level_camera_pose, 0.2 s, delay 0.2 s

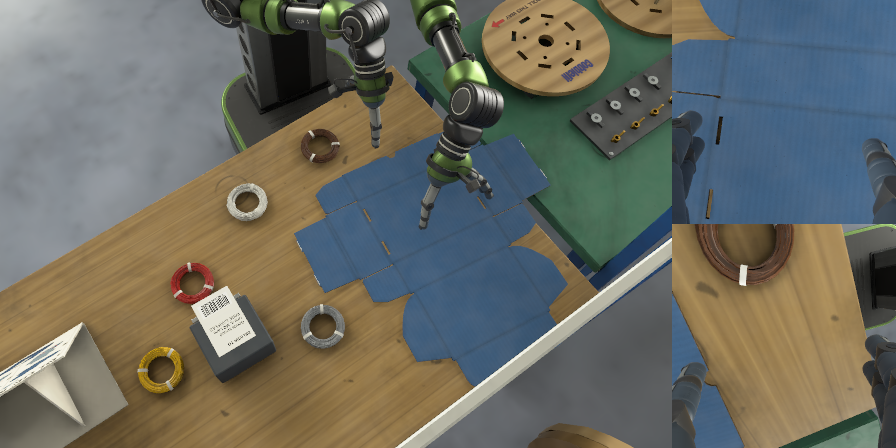R 63 1152 785, -5 99 11, -31 -12 94, 126, tips 0 -75 146, 12 74 147, -12 74 147. L 244 1160 561, 24 92 -30, -88 7 -47, 126, tips 0 75 145, 12 -74 147, -12 -74 147. Base. Camera 1217, 0 91 41, 100 0 0
R516788446495599511469488594126t500500500i500500500m500500500 L561790390524592470412507453126t500500500i500500500m500500500 B500500500

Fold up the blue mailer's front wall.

R516796446 L561802390
